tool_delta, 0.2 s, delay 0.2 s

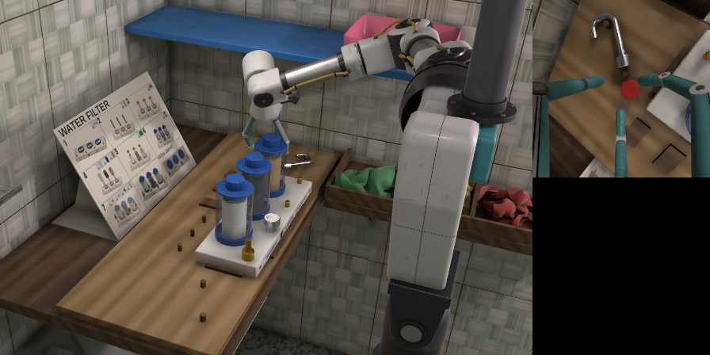R 55 817 1594, 16 91 39, -31 42 -85, 53, tips 0 -33 200, 28 16 199, -29 16 199. Base. Camera 1702, 2 50 87, 100 -5 0

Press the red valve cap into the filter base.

R495500526501499500500t500500499i500500500m500501500 B500500500
